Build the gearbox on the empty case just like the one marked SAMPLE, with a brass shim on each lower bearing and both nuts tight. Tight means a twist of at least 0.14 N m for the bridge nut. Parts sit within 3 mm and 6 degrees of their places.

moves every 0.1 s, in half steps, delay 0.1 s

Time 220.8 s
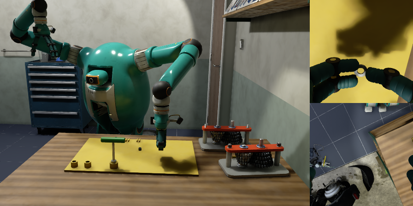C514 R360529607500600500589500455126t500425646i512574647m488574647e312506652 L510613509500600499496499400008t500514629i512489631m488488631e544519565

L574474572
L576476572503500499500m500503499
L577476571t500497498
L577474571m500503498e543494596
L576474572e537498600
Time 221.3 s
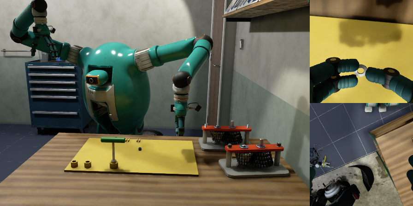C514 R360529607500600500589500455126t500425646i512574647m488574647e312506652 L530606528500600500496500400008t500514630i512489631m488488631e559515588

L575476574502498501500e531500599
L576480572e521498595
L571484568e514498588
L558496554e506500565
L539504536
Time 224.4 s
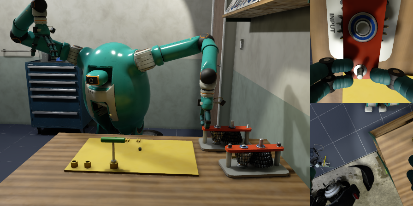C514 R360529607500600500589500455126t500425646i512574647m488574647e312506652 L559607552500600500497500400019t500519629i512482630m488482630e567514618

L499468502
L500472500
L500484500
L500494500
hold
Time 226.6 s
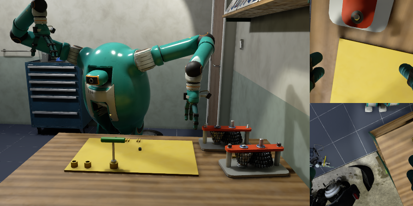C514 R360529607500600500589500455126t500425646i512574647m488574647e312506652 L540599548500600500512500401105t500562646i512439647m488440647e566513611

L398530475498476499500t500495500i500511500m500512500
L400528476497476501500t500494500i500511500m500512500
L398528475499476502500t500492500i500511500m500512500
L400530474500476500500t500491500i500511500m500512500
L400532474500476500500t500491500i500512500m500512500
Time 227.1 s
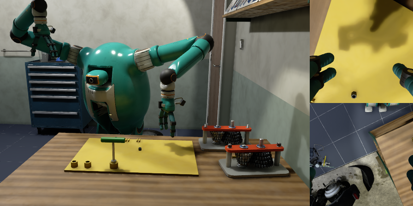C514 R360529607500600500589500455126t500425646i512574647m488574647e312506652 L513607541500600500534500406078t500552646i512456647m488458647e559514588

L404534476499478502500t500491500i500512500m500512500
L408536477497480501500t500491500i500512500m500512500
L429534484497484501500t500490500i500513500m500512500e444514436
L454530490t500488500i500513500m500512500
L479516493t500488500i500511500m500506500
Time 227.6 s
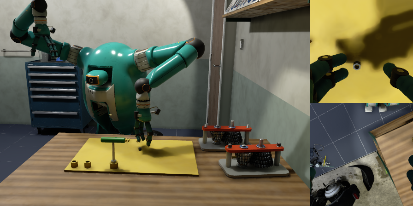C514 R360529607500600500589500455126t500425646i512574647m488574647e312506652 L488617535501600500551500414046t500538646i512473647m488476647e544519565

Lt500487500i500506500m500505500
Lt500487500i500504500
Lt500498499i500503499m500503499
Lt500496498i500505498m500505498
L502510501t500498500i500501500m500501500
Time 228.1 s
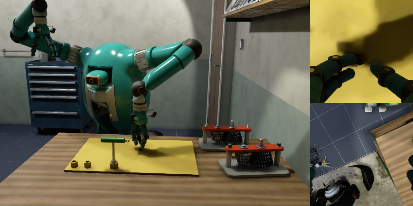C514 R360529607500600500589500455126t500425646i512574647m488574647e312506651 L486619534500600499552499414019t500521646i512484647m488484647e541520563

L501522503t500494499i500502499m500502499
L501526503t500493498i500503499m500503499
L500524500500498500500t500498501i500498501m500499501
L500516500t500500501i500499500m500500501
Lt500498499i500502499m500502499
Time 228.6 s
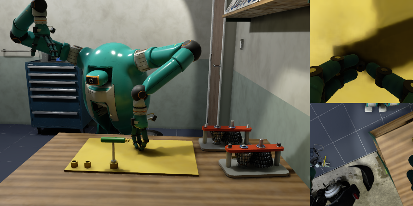C514 R360529607500600500589500455126t500425646i512574647m488574647e312506651 L486623535500600500552500415010t500515644i512488646m488487646e540522562

Lt500497501i500503501m500503501
Lt500497501
Lt500498501i500502501m500502501
Lt500495500i500504500m500504500
Lt500495500i500505500m500505500
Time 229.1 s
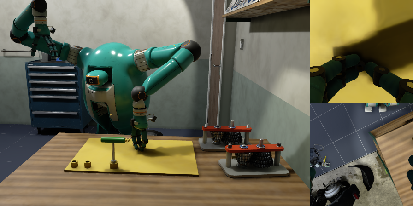C514 R360529608500600500589500455126t500425646i512574647m488574647e312506651 L486624535500600500552500415007t500513646i512489646m488489647e540522561

Lt500499500m500500501
Lt500499500i500501500m500501500
Lt500495498i500503499m500503499
Lt500492497i500504498m500505498
hold
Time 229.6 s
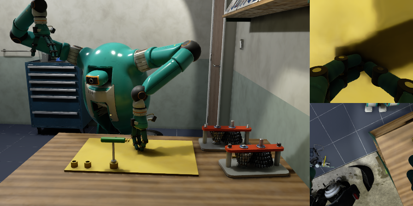C514 R360529607500600500589500455126t500425646i512574647m488574647e312506651 L486624535500600500552500415003t500512646i512492647m488491647e540522561

L503506499t500492497i500505498m500506498
Lt500493497
hold
hold
L502496501
L504484500500498500500
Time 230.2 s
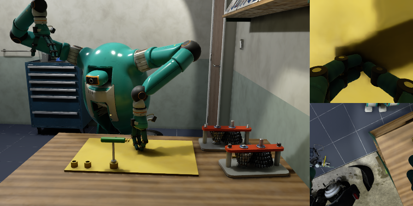C514 R360529607500600500589500455126t500425646i512574647m488574647e312506651 L486624535500600500552500415001t500510645i512492646m488492647e540522561

L519464501500486500500
L541452506500472500500
L567454510500456500500
L588460512502446501500
L598466514502442501500
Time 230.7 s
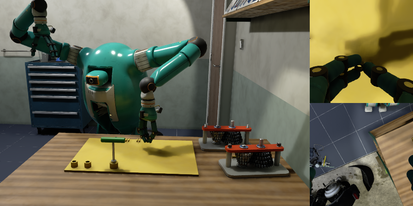C514 R360529607500600500589500455126t500425646i512574647m488574647e312506651 L497614536500600500572500431001t500510645i512492647m488492647e548518570

L602470516500440500500
L602472516500438500500
L602474514500438500500
L602476516500440500500
L602476516502440501500e525496571
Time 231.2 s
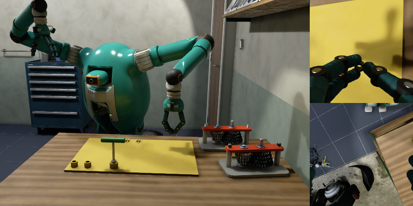C514 R360529607500600500589500455126t500425646i512574647m488574647e312506651 L524606540500600500598500480001t500510645i512492647m488492647e561514593

L602476514502440501500e519500564
L602474514500440500500e513498557
L602478516503440499500e509498551
L600474515500440500500
L600476515500440500500
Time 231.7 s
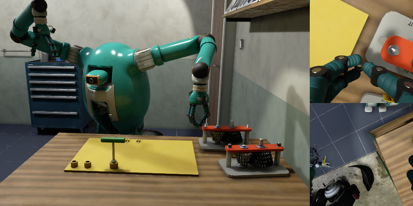C514 R360529607500600500589500455126t500425646i512574647m488574647e312506652 L552599544499600500593501536001t500510645i512492647m488492647e566513610

L600474515501440498500
L601474513501440498500e502500520
L602476514500440500500e501502513
L602476514500440500500e500500506
L602478516500440500500e500500496
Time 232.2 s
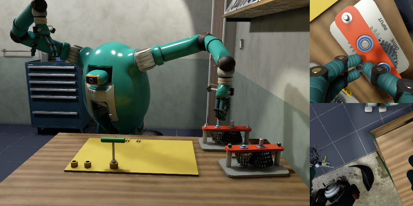C514 R360530607500600500589500455126t500425646i512574647m488574647e312506652 L579592548499600500559500581001t500510645i512492647m488492647e566513618

L601482513500440500500e501502487
L600492515501440498500e499504476
L596510514501442498500e499510465
L587528510500446500500e499518454
L557536504498464499500
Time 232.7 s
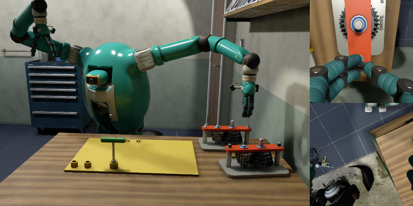C514 R360529607500600500589500455126t500425646i512574647m488574647e312506652 L606591552499600500507500600001t500510645i512492647m488492647e566514613

L527540502499482497500
L510526502
hold
hold
hold
L490502498
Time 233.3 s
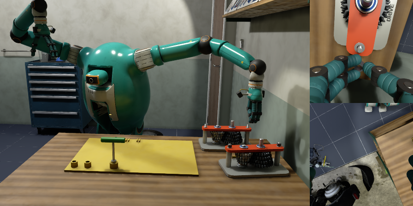C514 R360529607500600500589500455126t500425646i512574647m488574647e312506652 L612597552500600499494501600001t500510645i512492647m488492647e566517607

L479504498
L477506497
L482508497
L490506498
hold
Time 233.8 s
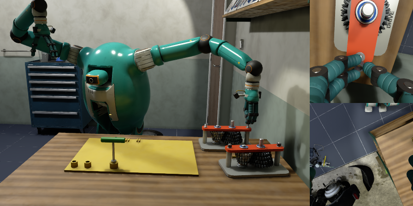C514 R360529607500600500589500455126t500425646i512574647m488574647e312506652 L608598552500600499494501600001t500510645i512492647m488492647e566516609

hold
hold
L500504500
L500510500
L500512500t500494498m500507497
L500512500
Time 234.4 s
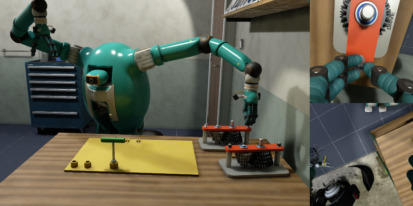C514 R360529607500600500589500455126t500425646i512574647m488574647e312506652 L607600552500600500494500600001t500510645i512492647m488492647e566516609

L500512500
L500508500
L500500500
Lm500504498
hold
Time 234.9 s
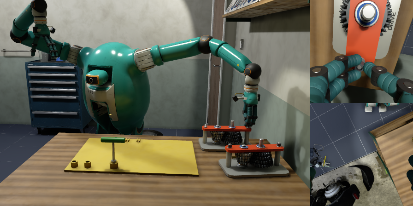C514 R360529607500600500589500455126t500425646i512574647m488574647e312506652 L607601552500600499494501600001t500511646i512492646m488493646e566516608

hold
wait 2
L502500501500522500500t500493497i500506498m500506498
L502500501500550500500t500492496i500506497
L503500499500580500500i500507497
L503500499500602500500m500506497e503514503
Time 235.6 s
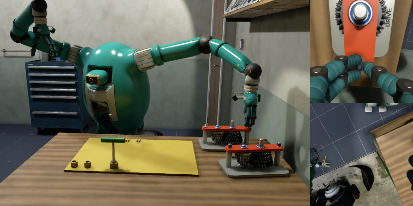C514 R360529607500600500589500455126t500425646i512574647m488574647e312506652 L607601552500600499511501599001t500510646i512492646m488493646e566516608

L503500499501610498500t500492497
L503500499501612498500
L503500499500614500500e505514504
L501500498500614500500
L501500498500614500500
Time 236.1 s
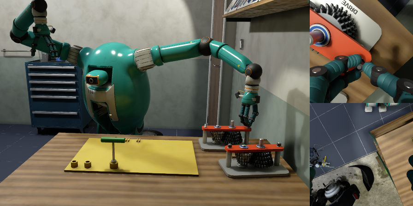C514 R360529607500600500589500455126t500425646i512574647m488574647e312506652 L608601551500600500590500544001t500510646i512492646m488493646e567519609

L501500498501614498500e503512503
L499500497501614498500
L499500497500612500500
L498500499500612500500e503512508
L498500499498614499500
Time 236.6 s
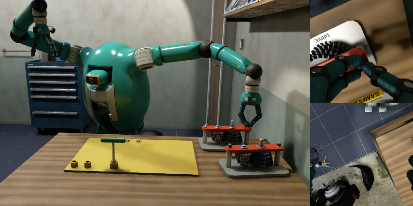C514 R360529607500600500589500455126t500425646i512574647m488574647e312506652 L608601551500600500582500443001t500510646i512492646m488493646e568522609

L498500499498614499500
L497500501500614500500e501512507
L499500502500614500500
L499500502500614500500
L498500504500614500500e503514508
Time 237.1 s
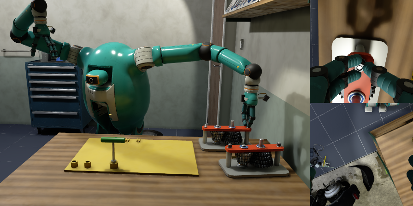C514 R360530607500600501589500455126t500425646i512574647m488574647e312506652 L607601550500600500490500400001t500510646i512493646m488493646e568525611

L498500504500614500500
L498500504500612500500
L498500504500612500500e500508504
L500500504500614500500
L500500504500614500500e502512505
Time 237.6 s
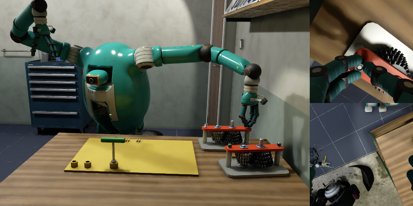C514 R360529607500600500589500455126t500425646i512574647m488574647e312506652 L607601551500600500409500459001t500510646i512493646m488493646e569527613

L502500505500612500500t500491496m500505498
L502502505500610500500t500493497i500505498m500504499
L502502505501590498500t500498499i500502499m500501499
L503500503500566500500t500501500i500499500m500499500e501508503
L501500503500536500500t500503500i500498500m500498500
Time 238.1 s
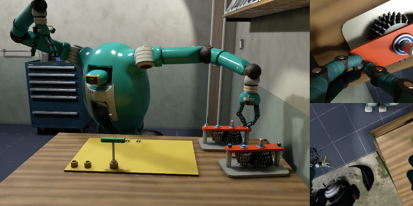C514 R360529607500600500589500455126t500425646i512574647m488574647e312506652 L607601551500600500416500554001t500511646i512492646m488492646e569529614

Lt500503500i500497500m500497500
Lt500504500i500496500m500495500
Lt500505500i500493500m500492500
Li500493500
Lm500496501
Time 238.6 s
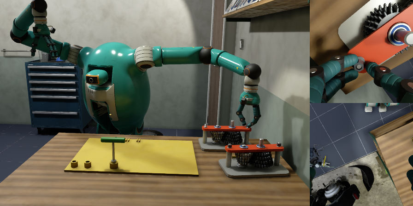C514 R360529607500600500589500455126t500425646i512574647m488574647e312506652 L607601552500600500425500567012t500516646i512486647m488487646e569530614

Li500499500
L501500498500486500500
L501500498500462500500
L499500497500432500500i500501500
L497502497500404500500e500498496
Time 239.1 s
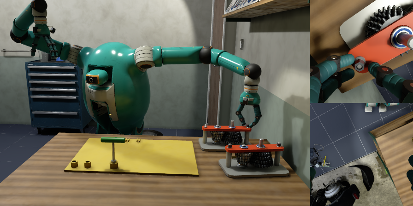C514 R360529607500600500589500455126t500425646i512574647m488574647e312506652 L607601552500600500417500556018t500518646i512482647m488483647e569529614

L499502497500390500500
L501502498500386500500
L502500496500384500500e498492495
L502500496500384500500
L502500496500386500500e500496496
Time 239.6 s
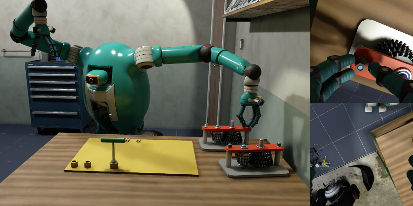C514 R360529607500600500589500455126t500425646i512574647m488574647e312506652 L607602551500600500407500462018t500518646i512483647m488483647e569527613

L503500499500386500500
L502502501500384500500
L502502501500384500500e497492497
L501500498500386500500
L501500498500384500500e497492497
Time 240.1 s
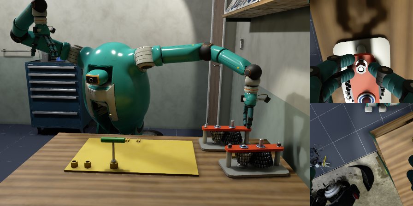C514 R360529607500600500589500455126t500425646i512574647m488574647e312506652 L607602551500600500489500401018t500518646i512483647m488483647e568525611

L502498501500384500500
L501500503500384500500
L502500501500386500500e497490497
L500500500500386500500
L500500500500384500500e497492497
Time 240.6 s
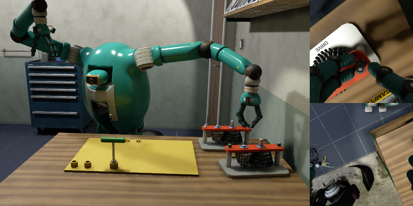C514 R360529607500600500589500455126t500425646i512574647m488574647e312506652 L608602551501600500582500443018t500518646i512483647m488483647e568522610

L501500503500386500500
L501500503500386500500
L499500502500384500500t500498500i500501500m500501500e498490495
L497500501500384500500t500494500i500505500m500506500
L497500501499386502500i500505500
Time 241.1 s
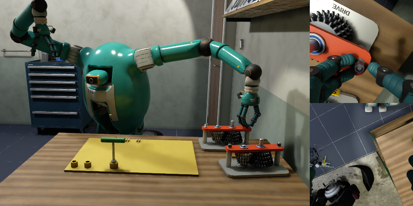C514 R360529607500600500589500455126t500425646i512574647m488574647e312506652 L608602551501600500589499546017t500518646i512483647m488483647e567519609

L499500502500386500500t500494500i500505500m500506500e498492495
L498500499500384500500t500499500i500505500m500506500
L498500499500400500500i500505500m500506500
L498500499500424500500t500500499i500506500m500506500
L498500499500468500500t500496499i500501499m500502499
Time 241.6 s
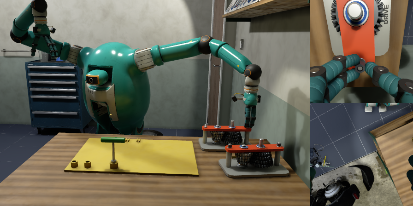C514 R360529607500600500589500455126t500425646i512574647m488574647e312506652 L607602551500600501507499600005t500513646i512490647m488491647e566516607

L500500500500518500500t500492498i500502499m500503498
L502500501500564500500t500489496i500503498m500505497
L502500501498598499500t500492497m500504498
L501500498498612499500i500504498m500505498
L502500496500616500500t500493497e504512506
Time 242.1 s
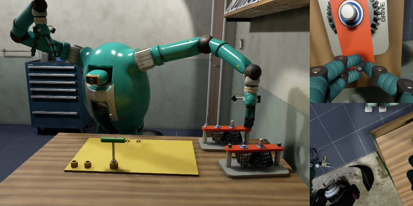C514 R360529607500600500589500455126t500425646i512574647m488574647e312506652 L607602552501600500533500594001t500511646i512492646m488492647e566516607

L502500496500618500500t500492496i500505498m500506497
L501500498500618500500t500491496m500507497
L501500498501618498500m500506497e504514506
L499498497500618500500
L499498497500616500500
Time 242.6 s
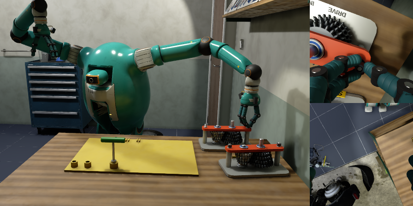C514 R360529607500600500589500455126t500425646i512574647m488574647e312506652 L608602551501600500599500514001t500511646i512492646m488493646e567519608

L499500497500618500500e504514506
L499500497500618500500
L498498499500616500500
L498500499500618500500e501512507
L498500499500618500500
